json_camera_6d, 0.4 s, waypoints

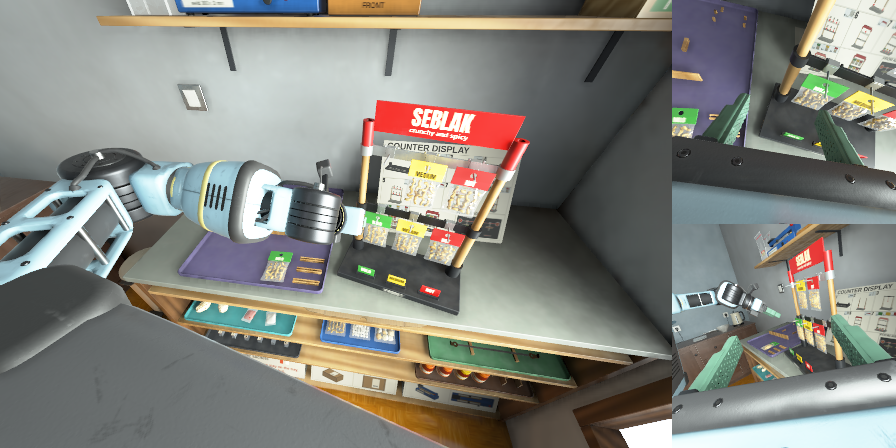R 459 153 265, -70 -60 39, 70 -47 53, 101. L 18 -12 541, 24 0 97, 96 15 -24, 75. Base. Head 21 42. Camera 585, 0 -74 -67
{"right": {"position": [0.459, 0.153, 0.265], "rotation": [0.136, -0.645, -0.752, 0.702, -0.473, 0.533], "gripper": 0.101}, "left": {"position": [0.018, -0.012, 0.541], "rotation": [0.148, -0.988, -0.037, 0.960, 0.152, -0.237], "gripper": 0.075}, "base": [0.000, 0.000, 0.000], "head": [0.362, 0.734]}

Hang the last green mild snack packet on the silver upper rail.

{"right": {"position": [0.459, 0.153, 0.265], "rotation": [0.135, -0.645, -0.752, 0.702, -0.473, 0.533], "gripper": 0.101}, "left": {"position": [-0.093, 0.009, 0.632], "rotation": [0.171, -0.905, 0.389, 0.978, 0.107, -0.180], "gripper": 0.075}, "base": [0.000, 0.000, 0.000], "head": [0.363, 0.734]}
